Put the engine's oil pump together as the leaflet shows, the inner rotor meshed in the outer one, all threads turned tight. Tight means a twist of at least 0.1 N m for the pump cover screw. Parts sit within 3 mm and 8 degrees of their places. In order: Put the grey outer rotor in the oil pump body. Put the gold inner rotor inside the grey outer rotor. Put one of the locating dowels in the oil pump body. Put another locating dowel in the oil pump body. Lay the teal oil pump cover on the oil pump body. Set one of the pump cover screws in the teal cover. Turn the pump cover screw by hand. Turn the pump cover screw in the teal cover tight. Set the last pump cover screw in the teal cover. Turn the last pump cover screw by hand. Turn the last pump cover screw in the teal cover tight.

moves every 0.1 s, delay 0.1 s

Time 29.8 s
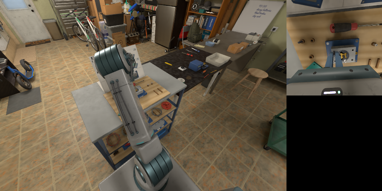C545 R476645413501600499580500560007e474546334

R500505500
R500506500
R500506500
R500506500
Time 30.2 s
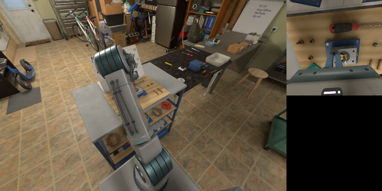C545 R476647413501600499580500560007e473547334

R500506500
R500504500
hold
hold
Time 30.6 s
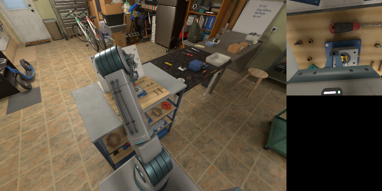C545 R476649413501600499580500560007e473548335

R500501500500500500513
hold
hold
hold
R500497500
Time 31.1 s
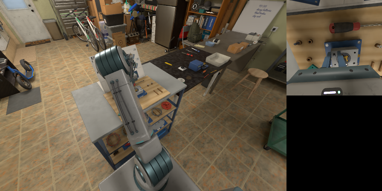C545 R476649413501600499580500560020e473548335

R500492500
R494489497
R483489493
R470493489
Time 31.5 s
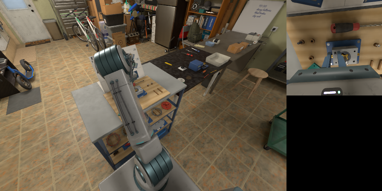C545 R472645412501600499580500560020e473546332

R458497485
R451500482
R448503481
R454505483e479505488
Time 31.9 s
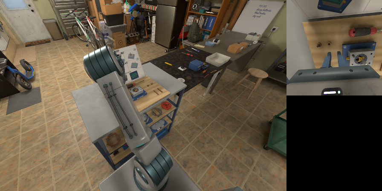C545 R452645405501600499580500560020e466546327

R465507487
R478508492500501500503
R491509497
R498508500500500501500
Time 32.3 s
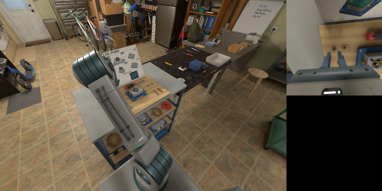C545 R442648401501600499581499559023e460548325

R501505500
R501502500
hold
hold
hold
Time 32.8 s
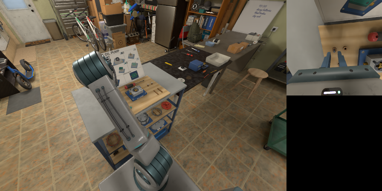C545 R442650401501600499581500559023e460548325

R500504500
R500509501
R500512501
R500512500
